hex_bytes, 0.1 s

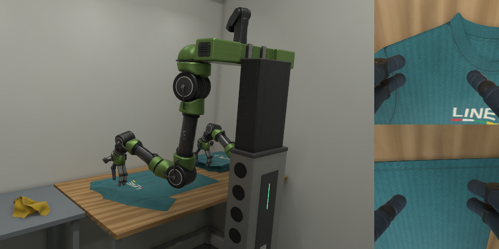R 128 549 1929, 0 100 0, 74 0 -68, 69, tips 0 -44 146, 12 43 147, -12 42 147. L -321 549 1519, 0 100 0, -61 0 79, 69, tips 0 44 145, 12 -43 147, -12 -43 146. Base. Camera 1449, 1 16 99, 100 -5 0

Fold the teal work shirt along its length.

7FB81B8098008008007298008008008008008008008008008017E880D800800800714800800800800800800800800800800800800
